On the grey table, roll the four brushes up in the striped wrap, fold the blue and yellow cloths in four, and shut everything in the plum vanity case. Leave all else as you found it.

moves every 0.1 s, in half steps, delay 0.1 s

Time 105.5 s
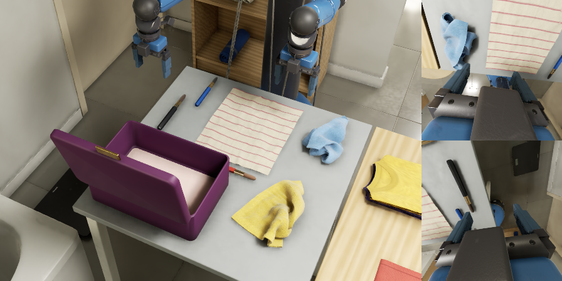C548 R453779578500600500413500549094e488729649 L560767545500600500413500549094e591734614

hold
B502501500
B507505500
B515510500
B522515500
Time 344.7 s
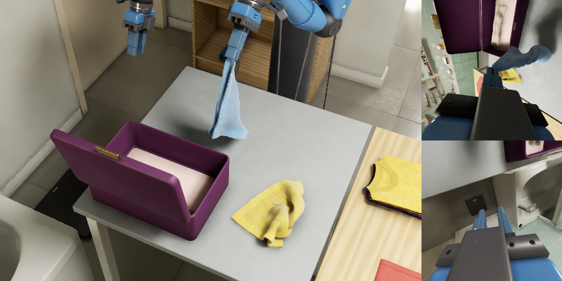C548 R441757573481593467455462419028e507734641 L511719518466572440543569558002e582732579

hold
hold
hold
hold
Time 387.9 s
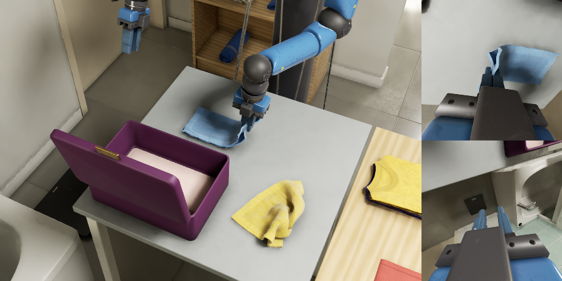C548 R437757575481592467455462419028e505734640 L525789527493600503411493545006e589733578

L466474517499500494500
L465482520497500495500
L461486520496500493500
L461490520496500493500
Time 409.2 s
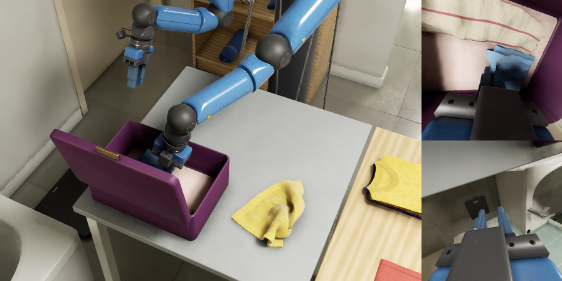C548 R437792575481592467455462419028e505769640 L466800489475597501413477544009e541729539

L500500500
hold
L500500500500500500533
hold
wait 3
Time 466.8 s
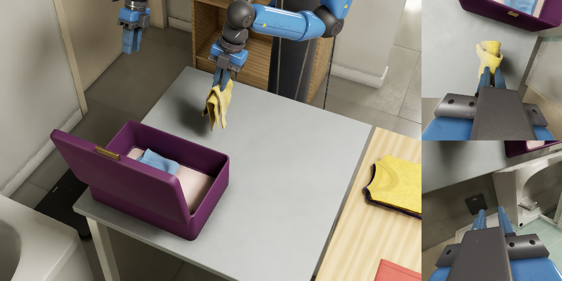C548 R437757575482593468454463419030e505734640 L504759535477596486410484541012e584732579

L473464456497502499500
L472466454
L471470452497502499500
L471472452
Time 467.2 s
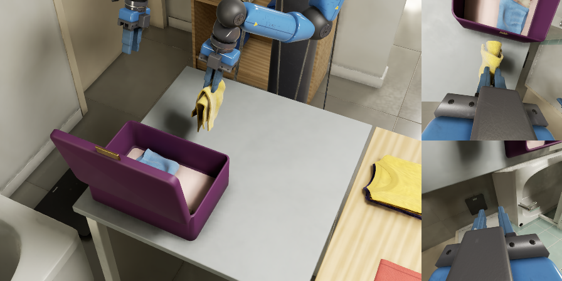C548 R437757575482593468454463419030e505734640 L497751525477596485411486543012e574729572

L471474452500502500500
L470478450
L469480449502500499500
L469484449502502499500
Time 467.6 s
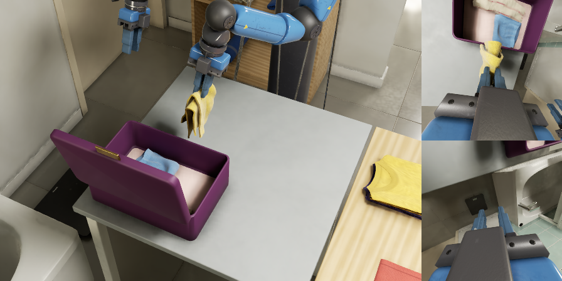C548 R437757575482593468454463419030e505734640 L490745512478596486411486544012e562723562

L470488446502502499500
L470492446503500498500
L471494448503500498500
L471498448503502498500
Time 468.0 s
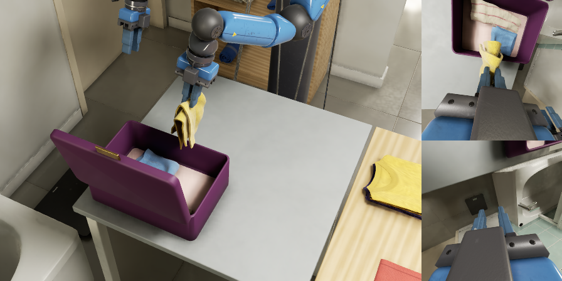C548 R437757575482593468454463419030e505734640 L484744502479597488411486544012e556717555

L469498449503502498500
L472498449503500498500
L475498455503500498500
L480498463
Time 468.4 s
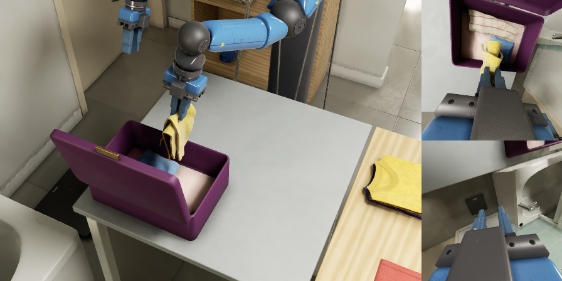C548 R437757575482593468454463419030e505734640 L477744490481598492412487545012e549707546

L484498472502502499500
R501498502 L490498483
L494498490
hold
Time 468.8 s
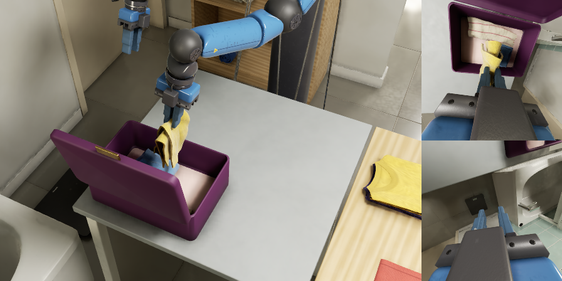C548 R437757575482593468454463419030e505734640 L474744485482598493412487545012e545700540

hold
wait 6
R500500500
R500506500e501508502 L500506500e499504498
R500518500e501520502 L500518500e499518498
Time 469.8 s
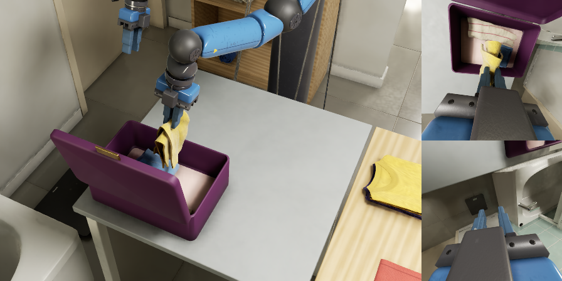C548 R437758575482593468454463419030e505734640 L474744485482598493412487545012e545699540

R500534500e501534502 L500532500e499532498
R500544500e504540503 L500544500e502540499
R500550500e505540504 L500550500e502540499
R500546500e504538503 L500544500e502538499
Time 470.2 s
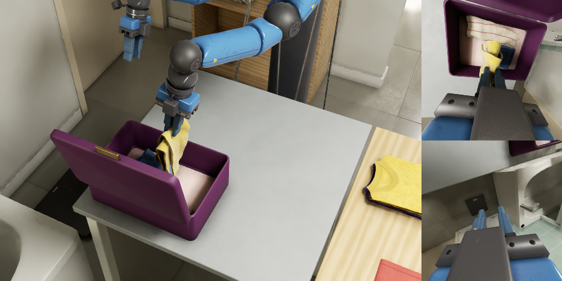C548 R437766575482593468454463419030e506740640 L474752485482598493412487545012e545706540

R501536502e500538500 L500536500e499536498
R501532502e500540500 L501534502e499538498
R500538500e500540500 L501538502e499540498
R500538500e500540500 L500538500e499538498
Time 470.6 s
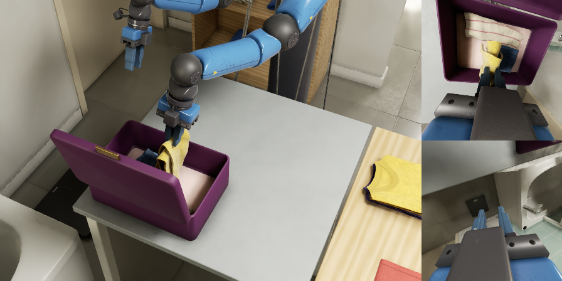C548 R437775575482593468454463419030e506749641 L474761485482598493412487545012e545714540

R500538500e500540500 L500538500e499538498
R500538500e500540500 L500538500e501538497
R500536500e500540500 L501536502e499538498
R500530500e499540498 L501530502e499538498
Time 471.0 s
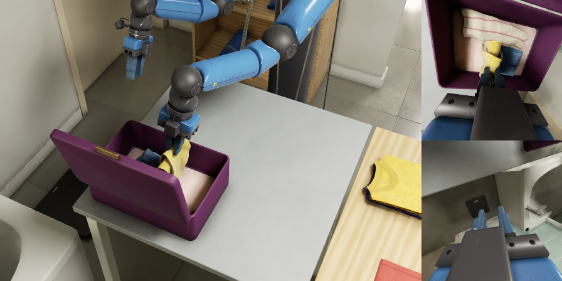C548 R437784575482593468454463419030e506758641 L474770485482598493412487545012e545723540

R500520500e496534497 L500520500e499532498
hold
hold
hold
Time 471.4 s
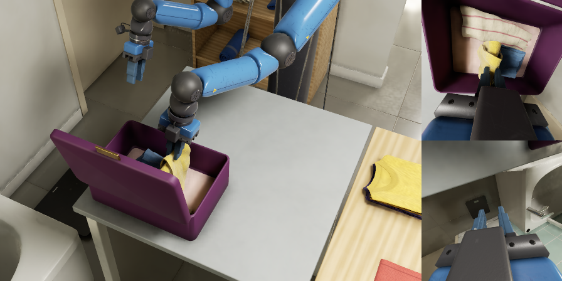C548 R437787575482593468454463419030e505764640 L474773484482598493412487545012e544729540

hold
hold
hold
hold
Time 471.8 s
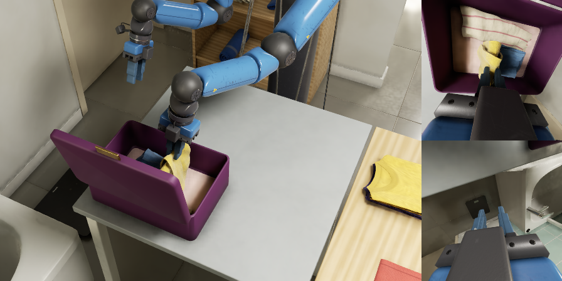C548 R437787575482593468454463419030e505764640 L474774485482598493412487545012e544729540

hold
hold
L503504501503500501500
L504510500
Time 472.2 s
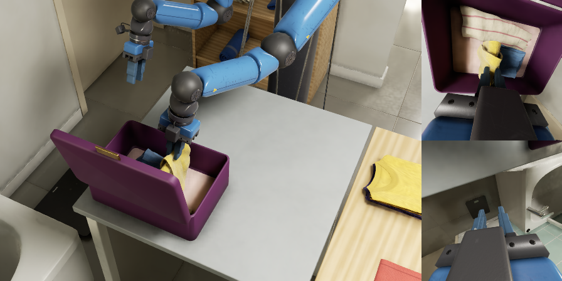C548 R437787575482593468454463419030e505764640 L474774485482598493412486545012e544729540

L505518497
L509524495499500498500
L513526495
L517526493500498496500
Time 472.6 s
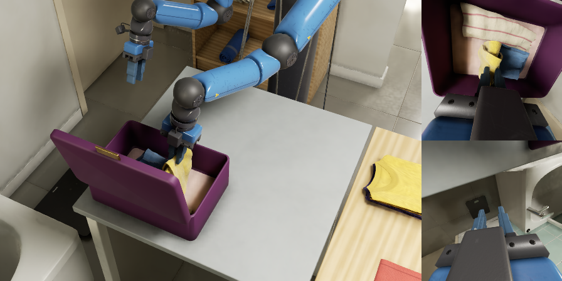C548 R437787575482593468454463419030e505764640 L475778484482598494412487545012e545730540

L519526489500498496500
L521524488498500497500
L521524488497500495500
L521522488499500494500
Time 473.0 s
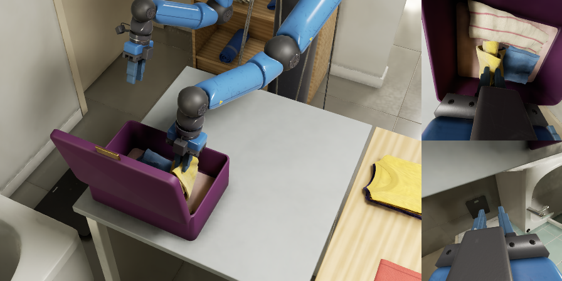C548 R437787575482593468454463419030e505764640 L480784482485599493411490545012e547731539

L521522488499500494500
L519522489497500495500
L519524489496500493500
L521524488498500492500
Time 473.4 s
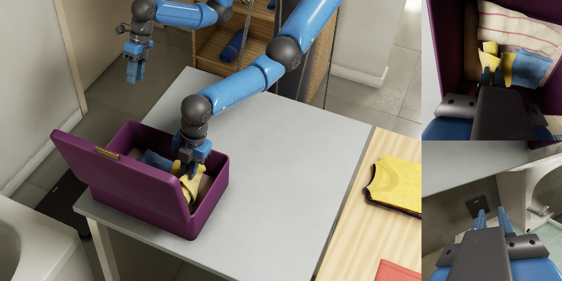C548 R437787575482593468454463419030e505764640 L484789479489599492411494545012e548731539

L521524488498498492500
L519524489498498492500
L520524491498500492500
L518522492497500490500
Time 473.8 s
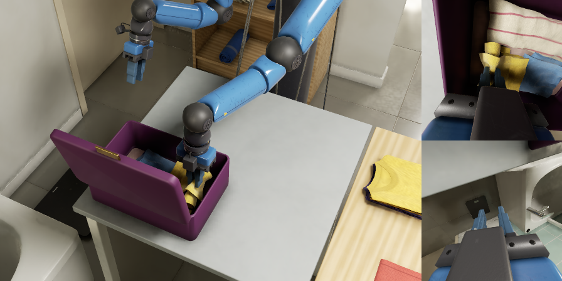C548 R437787575482593468454463419030e505764640 L488795476496599490410500544012e548731538

L516520491496500493500
L510516494497500495500
L510512497
L505506497499500498500
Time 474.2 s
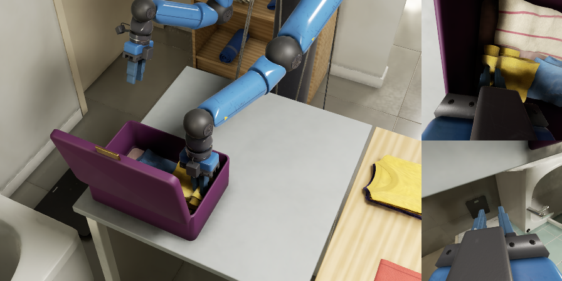C548 R437787575482593468454463419030e505764640 L492799475501599488410506544012e548730537

hold
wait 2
L501500502500500500520
hold
L500500500
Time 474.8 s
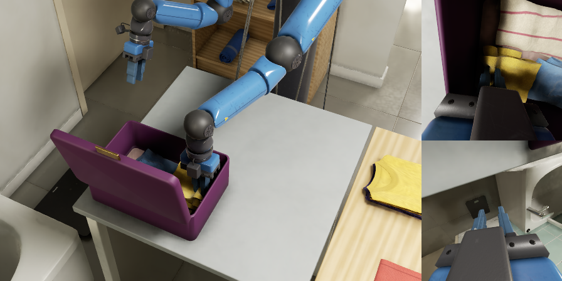C548 R437787575482593468454463419030e505764640 L492799475501599488411506544012e548730537

hold
hold
hold
hold
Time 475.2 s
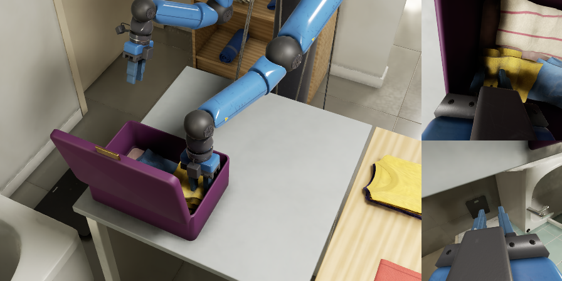C548 R437787575482593468454463419030e505764640 L492799475501599488411506544032e548730537

hold
L500494500
L500486500
L498472501
L498454501
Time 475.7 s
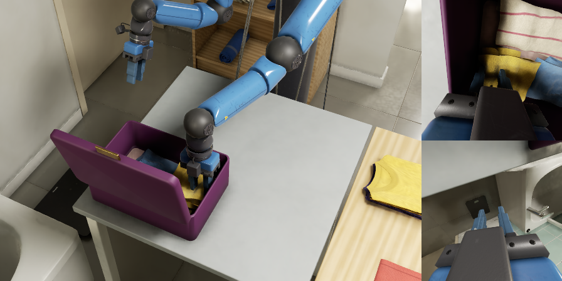C548 R437787575482593468454463419030e505764640 L492797474501599488411506544032e548730537

L497444502
L497440504498500501500
L497438504497500504500
L496438505497500506500
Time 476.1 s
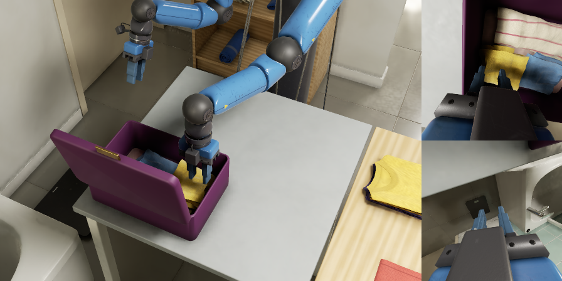C548 R437787575482593468454463419030e505764640 L491785475500599487410506544032e548731538

L495436503495500507500
L493438504495500507500
L494442506497500506500
L496448505497500506500
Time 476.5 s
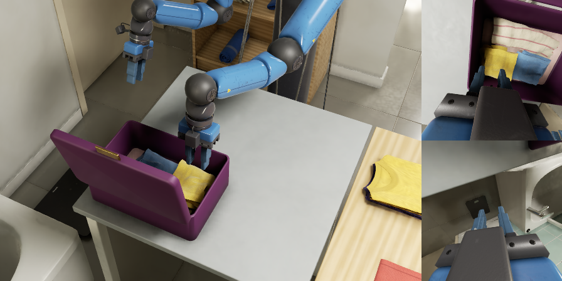C548 R437787575482593468454463419030e505764640 L490771476494598484410502544032e549733539

L497460502498500505500
L498474501499500503500
L500484500
hold
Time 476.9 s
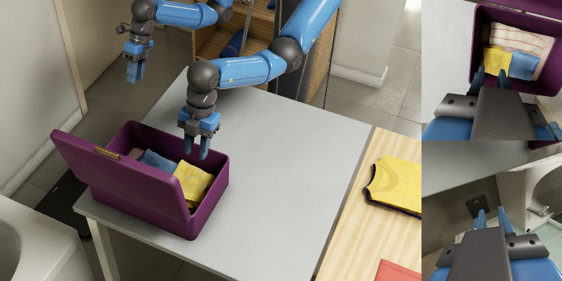C548 R437787575482593468454463419030e505764640 L489763476491598482410500544032e549732539

hold
hold
L496490500495500503540
L488476500490500506540
L481456499484500509540
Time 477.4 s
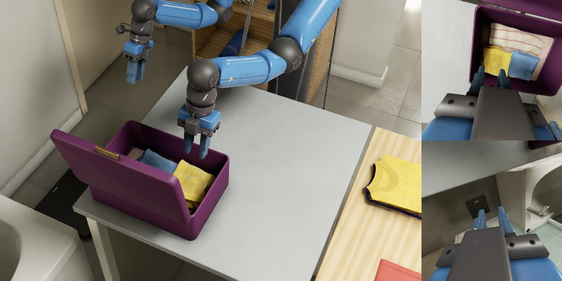C548 R437787575482593468454463419030e505764640 L489762476490598481410500544032e549733539

L474438499476500511540
L467430498473500513530
L466428496471500514500
L464426493471500514500
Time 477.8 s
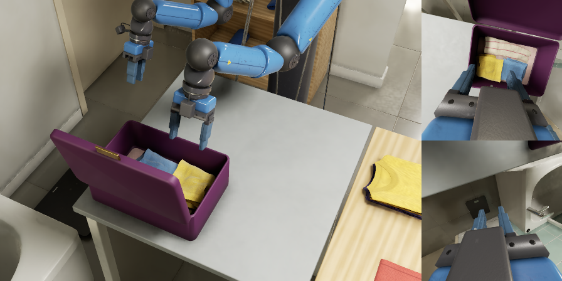C548 R437787575482593468454463419030e505764640 L483750476483592465410500544080e547733542

L461428487469500515500
L455432481469500515500
L454436475472498516500
L451440470474500515500
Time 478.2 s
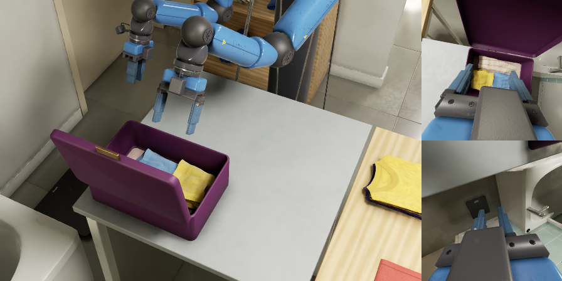C548 R437787575482593468454463419030e505764640 L475734473473579445410500544081e543732545

L450442464473500513500
L448448460475500512500
L447450459475500512500
L448454456475500512500
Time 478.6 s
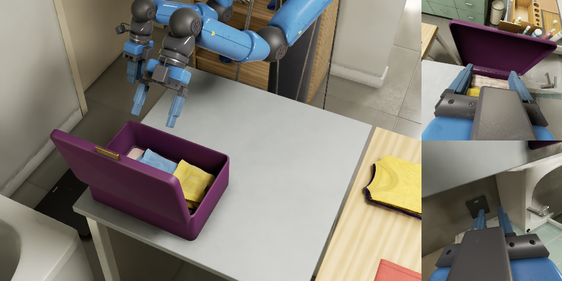C548 R437787575482593468454463419030e505764640 L463721465466564431410500544081e538727545

L449462453477500513500
L450478448483500510500
L457494444487500505500
L470508450493500504500
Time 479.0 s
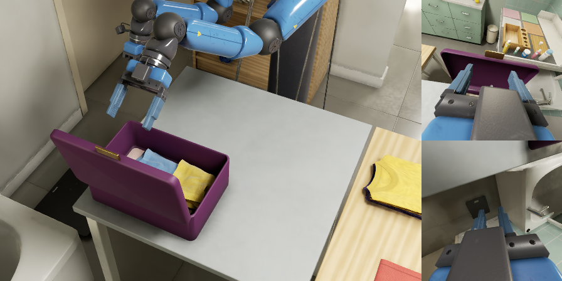C548 R437787575482593468454463419030e505764640 L452713455462549422410500543081e534718542

L480518461
L490516474
L494510485
hold
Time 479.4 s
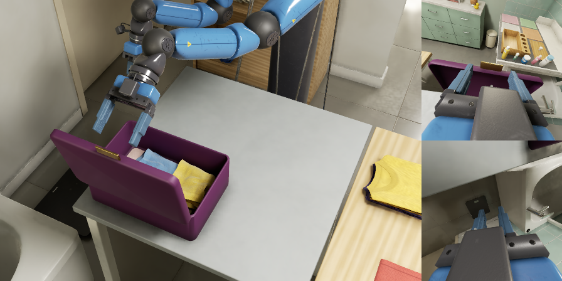C548 R437787575482593468454463419030e505764640 L446716446461546420410499543081e532711538

hold
hold
L497502495
L495506487
